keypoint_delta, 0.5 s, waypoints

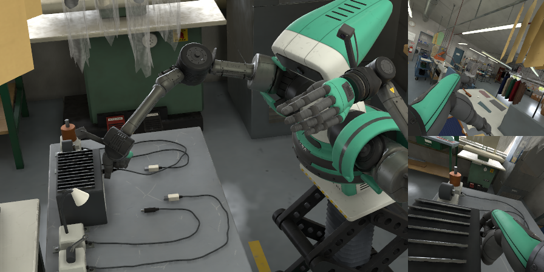R -311 1037 1528, -34 94 4, 11 0 99, 0, tips 10 39 104, 18 59 108, 6 44 63, -10 43 56, -22 42 51. L 132 573 1036, -93 33 -15, 0 41 91, 96, tips 15 12 123, 21 -106 124, 4 -106 125, -13 -107 122, -28 -104 102. Base. Camera 1076, -2 51 86, 100 3 0

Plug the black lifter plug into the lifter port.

R504501511504499483497500484t512526479i507471477m500500500r500500500l500500500 L496501500500500500500500500 B501500500
